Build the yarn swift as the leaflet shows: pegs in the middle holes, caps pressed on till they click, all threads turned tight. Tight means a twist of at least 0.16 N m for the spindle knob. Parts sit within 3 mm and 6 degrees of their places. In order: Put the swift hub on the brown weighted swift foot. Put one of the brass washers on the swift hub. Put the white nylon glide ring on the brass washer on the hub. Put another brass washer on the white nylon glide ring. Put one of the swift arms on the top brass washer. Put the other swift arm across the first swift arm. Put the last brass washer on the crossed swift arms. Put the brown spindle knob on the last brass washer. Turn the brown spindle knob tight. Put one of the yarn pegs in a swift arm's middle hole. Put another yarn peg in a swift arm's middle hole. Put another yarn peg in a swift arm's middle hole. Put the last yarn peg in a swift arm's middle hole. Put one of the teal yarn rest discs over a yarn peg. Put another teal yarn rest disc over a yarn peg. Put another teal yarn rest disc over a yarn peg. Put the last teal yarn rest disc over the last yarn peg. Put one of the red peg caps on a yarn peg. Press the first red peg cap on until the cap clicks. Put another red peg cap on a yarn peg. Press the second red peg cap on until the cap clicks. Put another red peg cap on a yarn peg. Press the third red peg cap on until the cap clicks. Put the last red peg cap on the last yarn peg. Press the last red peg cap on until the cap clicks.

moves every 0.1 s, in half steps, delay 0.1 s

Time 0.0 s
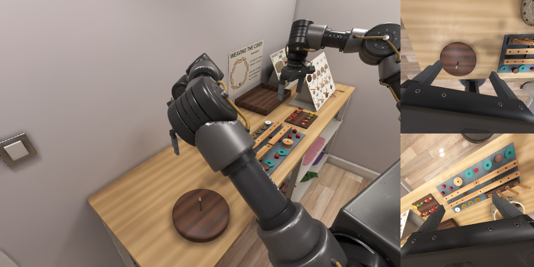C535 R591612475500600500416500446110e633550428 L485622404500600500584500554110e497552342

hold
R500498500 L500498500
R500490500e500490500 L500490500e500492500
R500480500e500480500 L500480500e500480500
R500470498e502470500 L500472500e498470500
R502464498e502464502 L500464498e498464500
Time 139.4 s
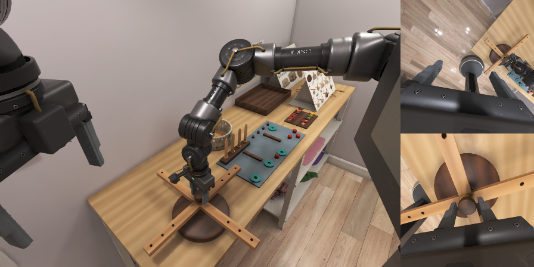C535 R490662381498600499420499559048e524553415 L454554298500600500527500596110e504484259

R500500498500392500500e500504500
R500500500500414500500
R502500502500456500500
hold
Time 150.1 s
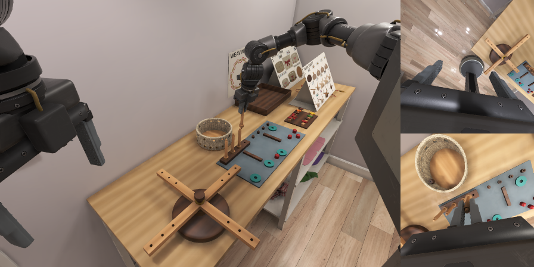C535 R538633487488598517583500556013e602543476 L455554298500600500527500596110e504484259

R388488492500488500500
R392502472502486500500
R395504452502486500500
R406502437500486502500
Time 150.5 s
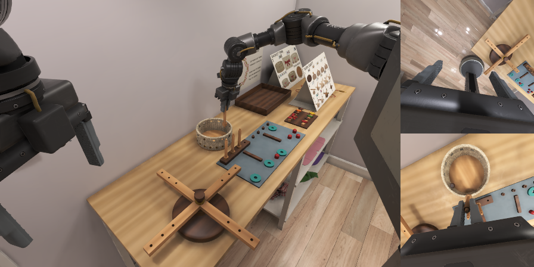C535 R515633482487598516577500564013e581542471 L454554298500600500527500596110e504483259

R411502425500484502500e414498464
R418502418500484500500e421496462
R420502414500484500500e419498456
R426504412500486500500
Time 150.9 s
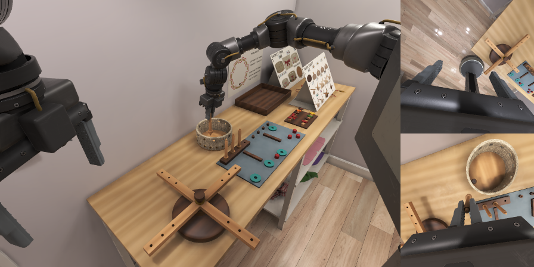C535 R498633466485598514570500572013e564542463 L454554298500600500527500596110e504483258

R428502409500486502500
R433504405500486502500
R433502403500484502500
R437502403500484500500
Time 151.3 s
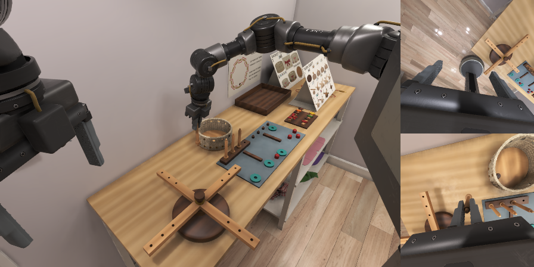C535 R484634447483598513562500579013e550543453 L454554298500600500527500596110e504483258

R437502401500486500500
R437504401500486500500
R437502401500484500500
R441502405500486500500e440500421
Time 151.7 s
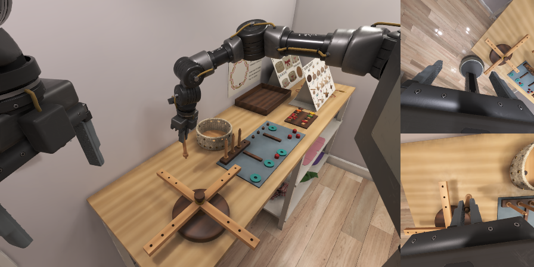C535 R471635426483598511553500585013e536545438 L454554298500600500527500596110e504483258

R444502410500486502500
R455500431500490502500
R470500450500492500500
R484500477
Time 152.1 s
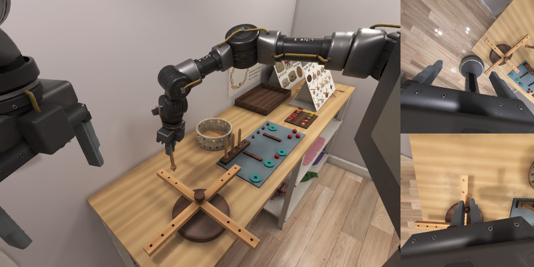C535 R461635411482598509546500589013e528545424 L454554298500600500527500596110e504483259

hold
R500500500
hold
hold
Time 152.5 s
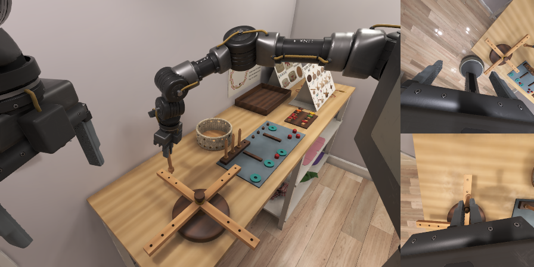C535 R461635410481598509546500589013e527545423 L454554298500600500527500596110e504484259

hold
R492508501
R484518505
R482522505
R484520505
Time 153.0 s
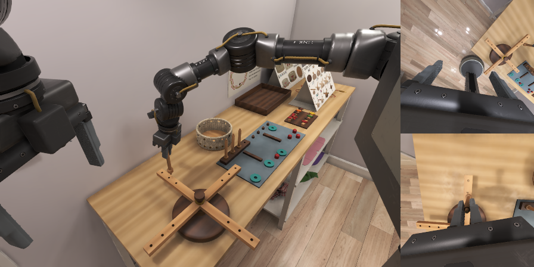C535 R458637411482598509546500589013e526548419 L454554298500600500527500596110e504484259

R490516501
R496514500
R500512500
R502512500
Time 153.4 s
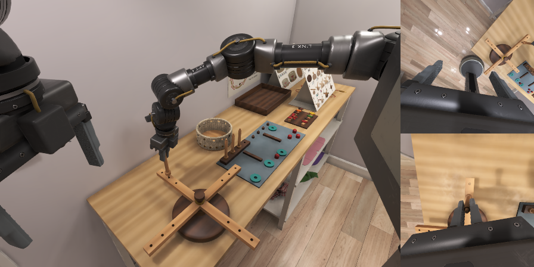C535 R457641411482598509546500589013e525550417 L454554298500600500527500596110e504484259

R500510500
R500510500
R500512500
R500514500
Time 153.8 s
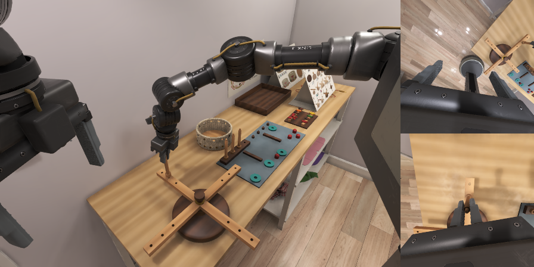C535 R457643411482598509546500589013e525552417 L454554298500600500527500596110e504484259

R500516500
R500514500
R502510500
hold
